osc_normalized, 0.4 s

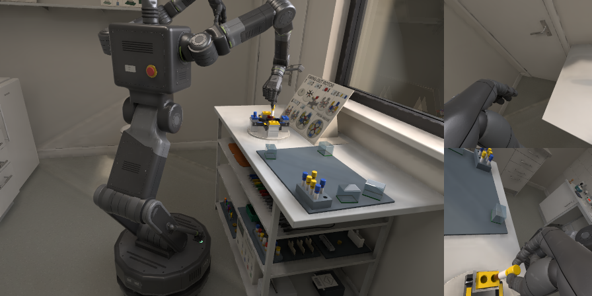R 308 -449 1002, -1 1 -100, -100 4 1, 4, tips 16 33 124, 16 59 125, 7 45 62, -10 43 56, -22 42 51. L 500 -69 1339, 0 0 -100, -100 0 0, 96, tips 15 12 123, 21 -106 124, 4 -106 125, -13 -107 122, -28 -104 102. Base. Camera -1015 -754 1367, 84 36 -41, 41 -91 4

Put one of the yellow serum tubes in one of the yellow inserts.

[0.002, -0.001, -0.185, 0.002, 0.016, -0.001, 1.00, 0.000, 0.000, 0.000, 0.000, 0.000, 0.000, 0.000, 0.000, 0.000, 0.000, 0.000, 0.000, 0.000, 0.000, 0.000, 0.000, 0.000, 0.000, 0.000, 0.000, 0.000, -1.00, 0.000, 0.000, 0.000, 0.000, 0.000, 0.000, 0.000, 0.000, 0.000, 0.000, 0.000, 0.000, 0.000, 0.000, 0.000, 0.000, 0.000, 0.000]
